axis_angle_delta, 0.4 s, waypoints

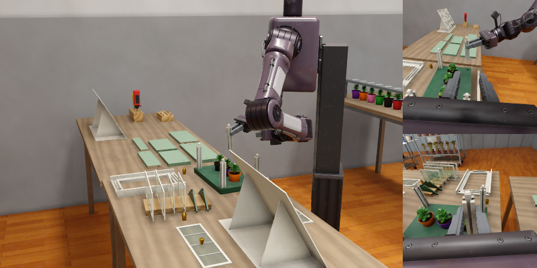R 325 -236 186, 64 68 -35, 73 -68 0, 19. L 151 -10 245, 56 -78 -27, -81 -58 0, 34. Base. Camera -29 1832 732, 22 -94 -26, -97 -23 -1

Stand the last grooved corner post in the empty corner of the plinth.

right position: -0.3 -2.0 -3.5; rotation: 0.29 -0.36 -0.89 11.5; gripper: 0.0
left position: 0.0 0.0 0.0; rotation: -0.87 0.48 0.02 0.5
base: 0.0 0.0 0.0
